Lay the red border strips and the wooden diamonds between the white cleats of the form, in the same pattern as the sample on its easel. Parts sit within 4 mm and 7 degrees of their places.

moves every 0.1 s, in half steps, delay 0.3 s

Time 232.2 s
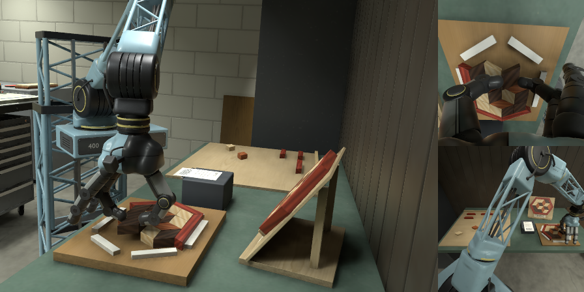C512 R463576423500600500403500524026t500473658i530608669m500523660r470609669e455450524

R502508501
R500506500
hold
hold
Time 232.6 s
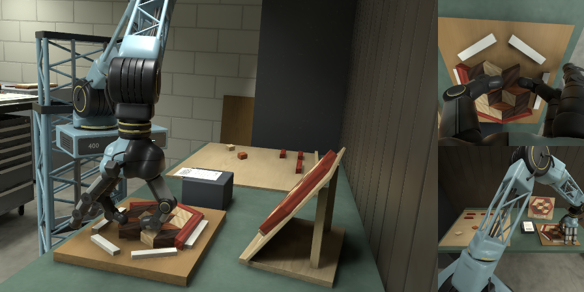C512 R463579423500600500403500524026t500473658i530608669m500523660r470609669e456451523

Rt500502499
Rt500501500m500499500
Rt500499500m500501500
hold
Rt500498500m500502500
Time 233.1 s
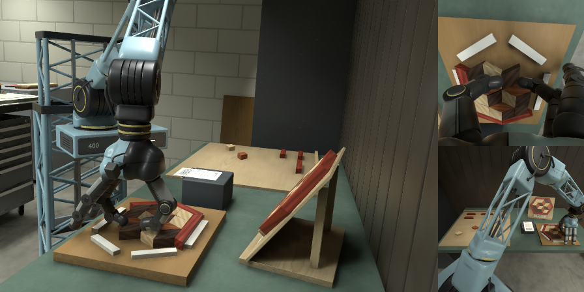C512 R463579423500600500403500524026t500473658i530608669m500523660r470609669e456451523

Rt500498500
Rt500496500m500503500
Rt500496500
Rt500496500
hold
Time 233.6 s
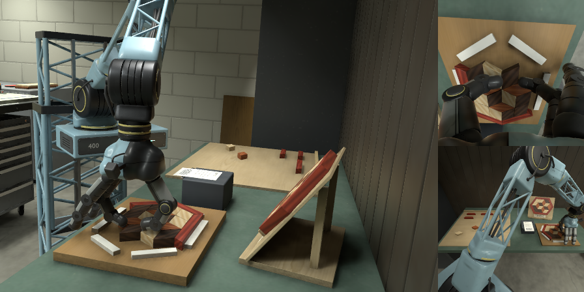C512 R463579423500600500403500524029t500472658i530608669m500524660r470609669e456451523

Rt500499501
Rt500501501
Rt500501500
Rt500501500
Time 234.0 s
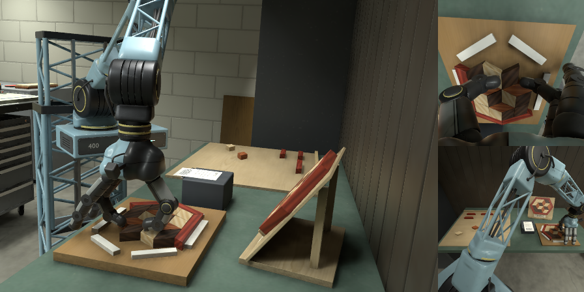C512 R463579423500600500403500524035t500468658i530608669m500526660r470609669e456451523

hold
R499498502
R502484505
R506468516t500501500i500503498m500501500r500503498
R516456547500498500500t500502500i500509493r500509494
R525456578500496500500i500512491r500512491
R533464604499494502500i500511492r500511492
R538472617499492502500i500507495r500507494
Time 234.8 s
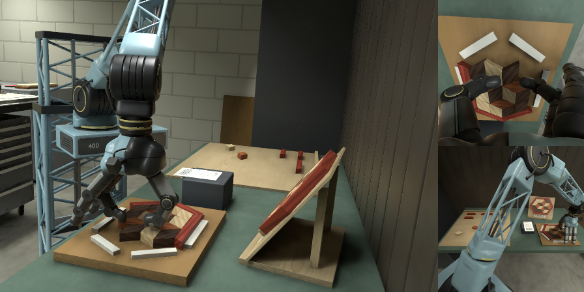C512 R464575425500600500403500524034t500469658i530610668m500527660r470610668e455447528

R542480623502490501500i500505496r500504496
R542484623502490501500
R540490622502488501500r500502498
R539492624502488501500
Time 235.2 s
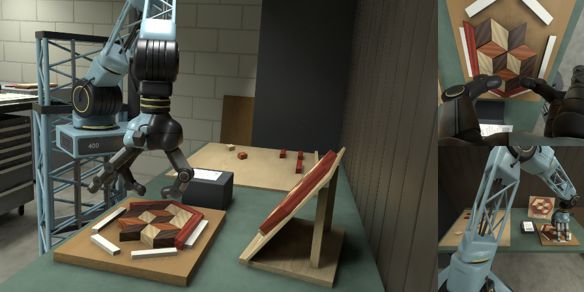C512 R471568444500600499402500520033t500471658i530622659m500527660r470622659e454437542

R539492624502488501500
R540494622502488501500
R542496623502488501500
R539498624502488501500
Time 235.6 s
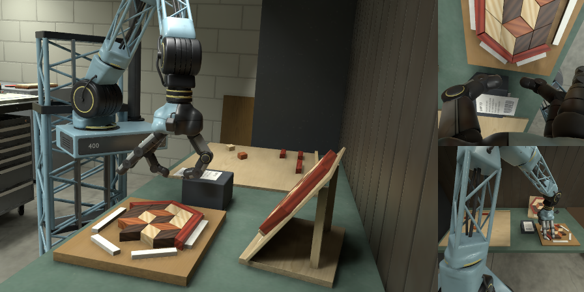C512 R481565473500600499401500511033t500471658i530624657m500527660r470624657e448426564

R539498624502488501500
R540498622502488501500
R542498623502488501500
R542500623502488501500
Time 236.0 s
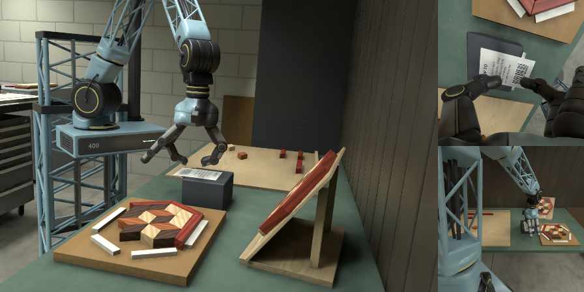C512 R490565499500600499400500502033t500471658i530624657m500527660r470624657e441421577

R540500622503488499500
R540500622503488499500
R539502624503488499500
R540502622500488500500
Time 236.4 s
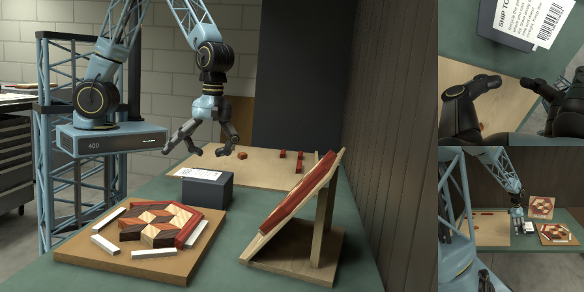C512 R499565525499600499400499494033t500471658i530624657m500527660r470624657e436418586

R540504622500488500500
R540504622503490499500
R540506622503488499500
R540506622502488501500e513508543
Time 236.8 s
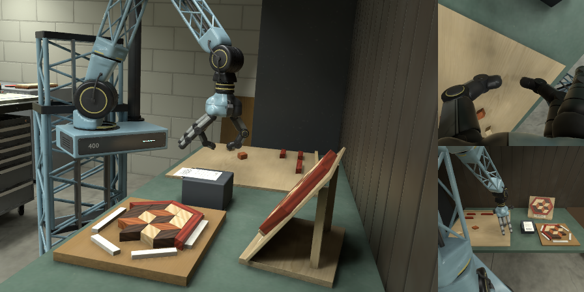C512 R507565548500600499401499486033t500471658i530624657m500527660r470624657e434417592

R541510625502490501500
R540512622503490499500
R537516614501492498500
R533518604501494498500
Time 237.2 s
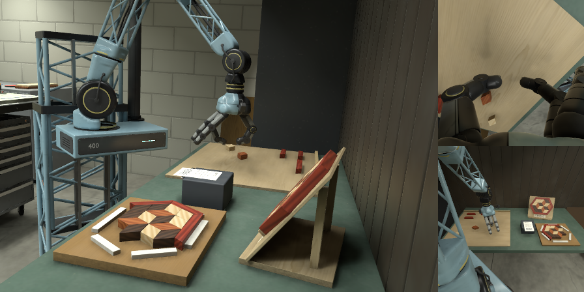C512 R516566574499600499402499478033t500471658i530624657m500527660r470624657e435418600

R528524586
R521530563503498499500
R513530535
R507526514
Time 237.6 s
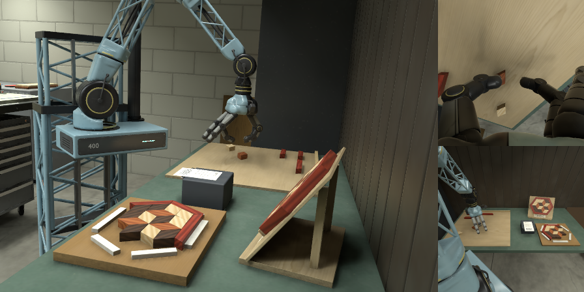C512 R526570601499600499404499472033t500471658i530624657m500527660r470624657e442422611

R501514503
hold
hold
hold
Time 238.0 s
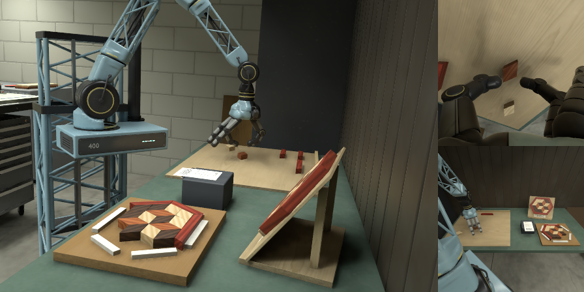C512 R528575607500600499404499472033t500471658i530624657m500527660r470624657e446424614

hold
R500512500
R499524502
R501528503
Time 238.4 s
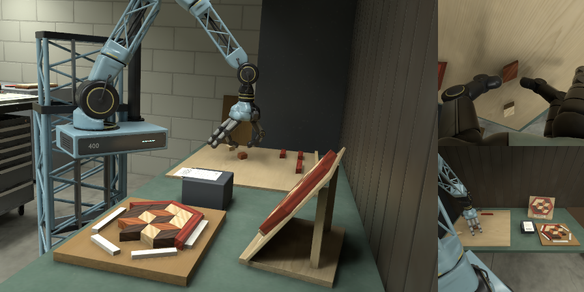C512 R528576607500600500404500472033t500471658i530624657m500527660r470624657e446425614

R501524503
R500518500
R500514500
hold
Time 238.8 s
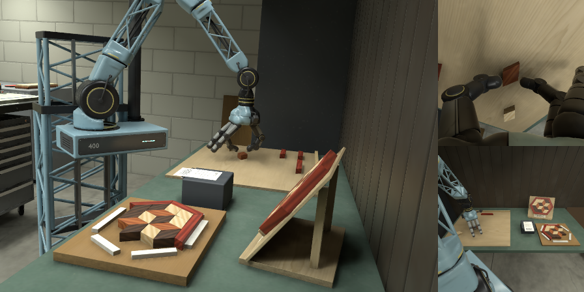C512 R528580608500600500404500472033t500471658i530624657m500527660r470624657e449426615

hold
Rt500502500m500498500
Rt500505500m500495500
Rm500495500
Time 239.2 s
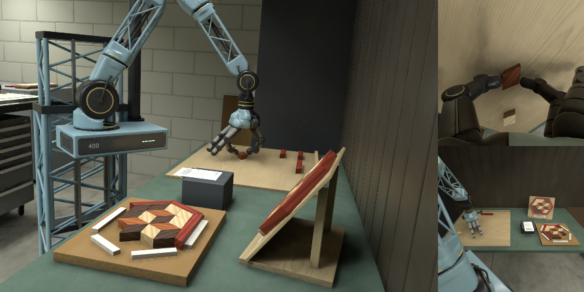C512 R528583608500600500404500472033t500471658i530624657m500527660r470624657e451427615

Rt500504500m500495500
Rt500499499m500498499
Rt500500499i500496504m500496498r500497503
Ri500493506r500495505
Rt500502499i500493506r500493506
Ri500495504m500497499r500492506
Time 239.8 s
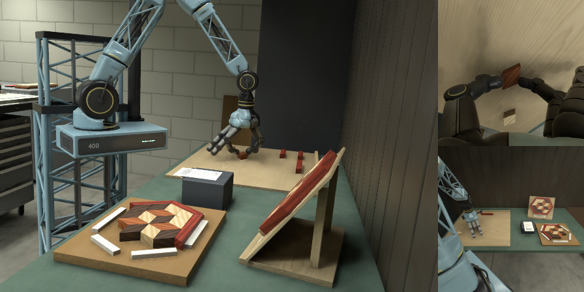C512 R528583608500600500404500472026t500473658i530624658m500523660r470624657e451427615

Rt500503499i500495504r500494505
Rr500493505
R498498499i500497502
R498482499r500499501
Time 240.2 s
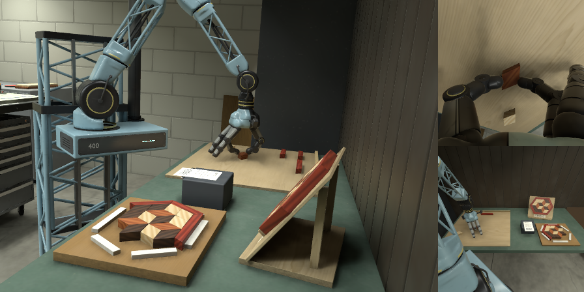C512 R528583608500600500404500472026t500473658i530617664m500522660r470616664e451427615

R498464495500498500500r500498501
R490444469500496500500i500497502r500499500
R483438437500494500500r500501499
R473444406500488500500i500497502r500498501
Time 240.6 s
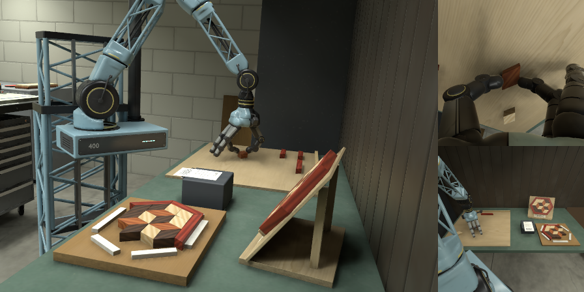C512 R528579608500600500404500471026t500473658i530613666m500523660r470612668e448426614

R466458389500482500500
R463470381499476502500
R463476377499470502500
R464482377499468502500
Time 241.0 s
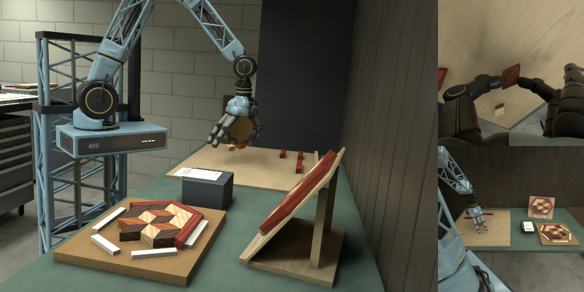C512 R524569593501600500406501465026t500473658i530610668m500523660r470610668e441421607

R463486375500468500500
R463490377500468500500
R463492377497468501500
R463494377497468501500
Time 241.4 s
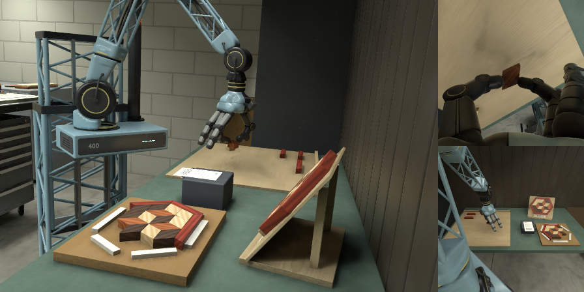C512 R516564568500600501416500446026t500473658i530610669m500523660r470608669e434417596

R463494377499468502500
R463496375499468502500
R465498376498468499500
R464498377498468499500
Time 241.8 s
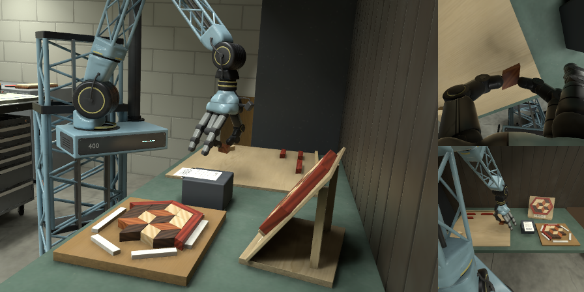C512 R506562538500600501434501425026t500473658i530610669m500523660r470608669e432417585

R461498376498468499500
R463500377497468501500
R463500377497468501500
R463500375498468499500
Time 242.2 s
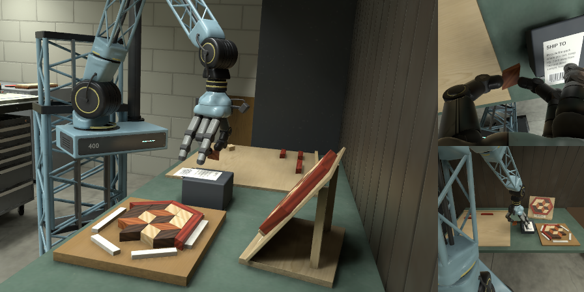C512 R499562516500600501451501413026t500473658i530610669m500523660r470608669e434418578

R463500375500468500500e523522442
R463502377500468500500
R464504377497468501500
R461504376498470499500
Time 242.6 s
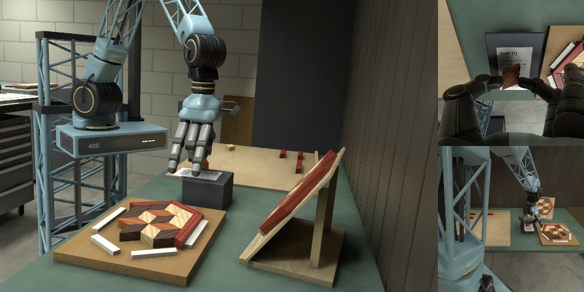C512 R490562489500600501473501404026t500473658i530610669m500523660r470608669e437421566

R463504377498468499500
R463506377498468499500
R463506377498468499500
R463510377498472499500
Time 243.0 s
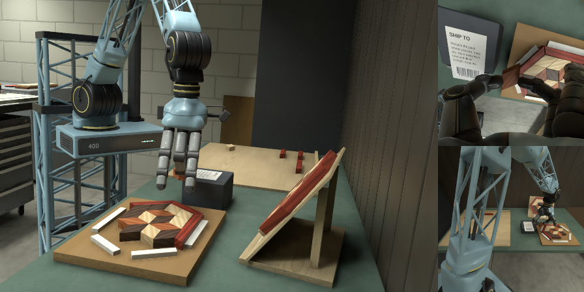C512 R482563464500600501496501400026t500473658i530610669m500523660r470608669e441427552

R464512377498476499500
R466516385498482499500
R468520394498486499500
R474526415498490499500
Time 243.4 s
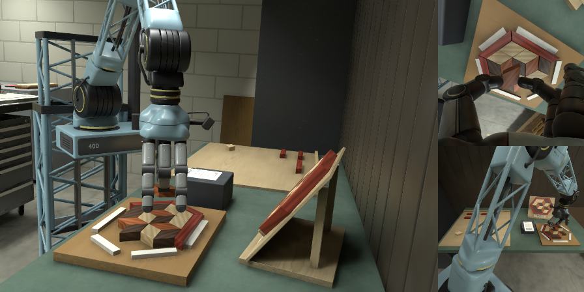C512 R474564438500600501519501402026t500473658i530610669m500523660r470608669e441435534

R481530436
R490530464
R497526488
R500514500
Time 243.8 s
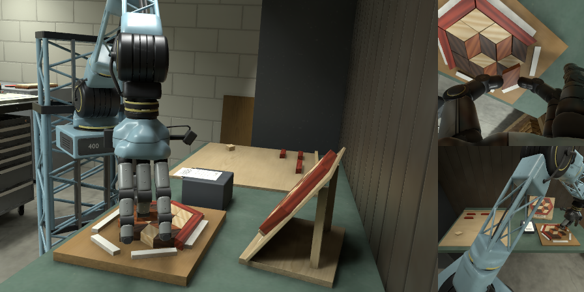C512 R467570416500600501529501404026t500473658i530610669m500523660r470608669e441448515

hold
R500500500
hold
hold
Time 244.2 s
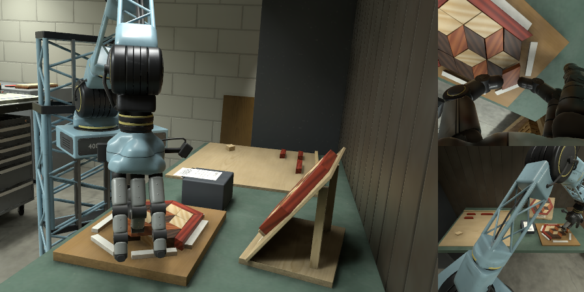C512 R466574414500600500528500404026t500473658i530610669m500523660r470608669e441450513

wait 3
R498504499
R498506499
R498508499
R498506499
R498508499
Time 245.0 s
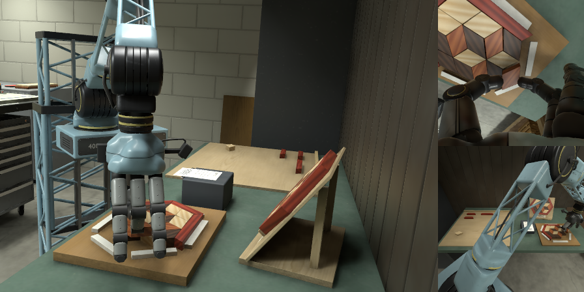C512 R466574414500600500528500404026t500473658i530610669m500523660r470608669e441450513

R500510500
R501512503
R501510503
R501510503
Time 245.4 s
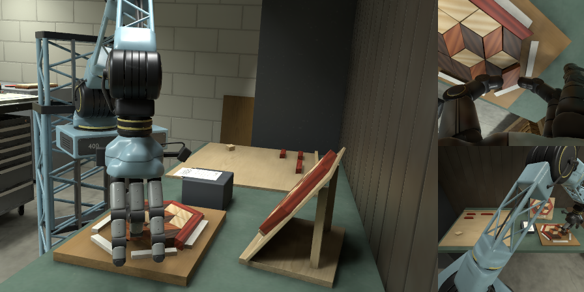C512 R466576414500600500528500404026t500473658i530610669m500523660r470608669e441451513

R500510500
R500508500
R500504500
hold
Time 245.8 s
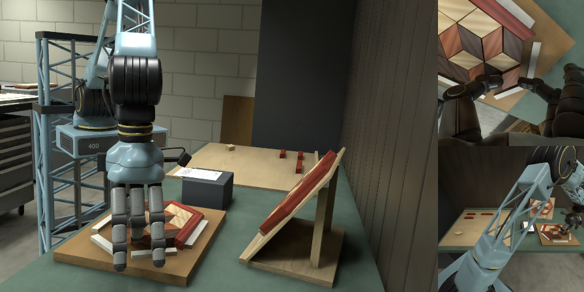C512 R466579414500600500528500404026t500473658i530610669m500523660r470608669e441452512

hold
R500500500
hold
Rt500501499m500499500
Rt500499500m500499500
Rm500501500
hold
